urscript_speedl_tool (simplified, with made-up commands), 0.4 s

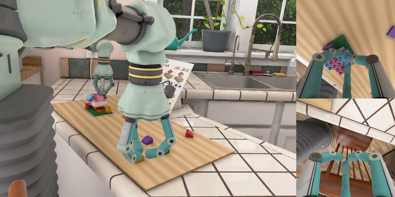R 0 248 437, 0 100 0, 42 0 -91, 12, tips 0 -14 133, 12 7 133, -12 7 133. L -212 347 1230, -2 100 -2, 83 3 56, 20, tips 0 11 140, 21 -5 144, -21 -5 144. Base. Camera 442, 1 28 96, 100 -5 0

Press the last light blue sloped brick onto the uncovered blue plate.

right: speedl(in_tool([0.000, 0.000, 0.000, 0.00, 0.00, 0.00]), a=5)
right: rq_move(233)
right: set_thumb([0.000, 0.000, 0.000])
right: set_index([0.000, 0.000, 0.000])
right: set_middle([0.000, 0.000, 0.000])
left: speedl(in_tool([0.001, -0.003, 0.024, 0.00, 0.00, 0.00]), a=5)
left: rq_move(245)
left: set_thumb([0.000, 0.001, 0.003])
left: set_index([0.000, -0.003, 0.000])
left: set_middle([0.000, 0.000, 0.000])
set_base([0.000, 0.000, 0.000])
